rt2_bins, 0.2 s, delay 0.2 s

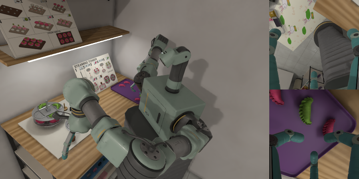R -149 -567 880, 2 0 -100, 80 60 1, 45, tips 0 -31 133, 26 15 133, -26 15 133. L 451 49 1175, 0 0 -100, 0 -100 0, 142, tips 0 82 147, 71 -41 147, -71 -41 147. Base. Camera 522 495 1721, -43 -72 -55, -89 43 13

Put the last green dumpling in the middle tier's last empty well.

0 124 128 121 128 129 124 174 128 128 128 128 128 128 128 128 128 128 128 128 128 128 128 0 128 128 128 128 128 128 128 128 128 128 128 128
